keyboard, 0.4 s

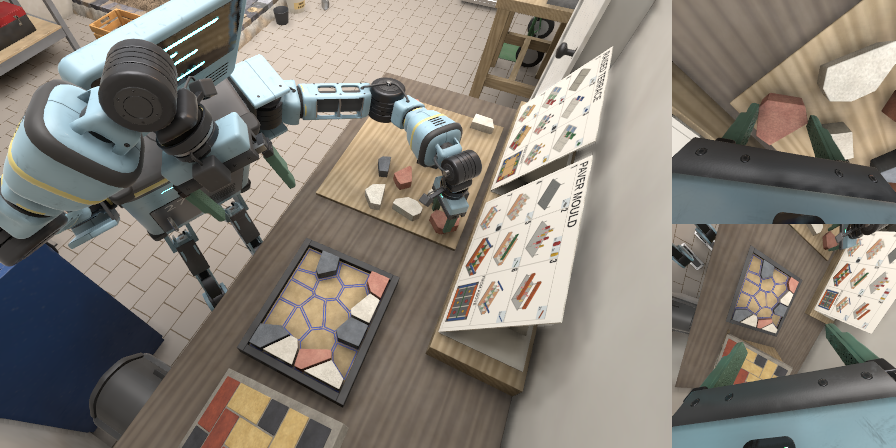R -129 432 342, 36 93 4, 90 -36 23, 110. L 288 872 607, 0 100 0, -25 0 97, 67. Base. Camera 927, -1 83 56, 100 1 0

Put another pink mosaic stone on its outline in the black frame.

L> a37 r47 s36 q17 x10
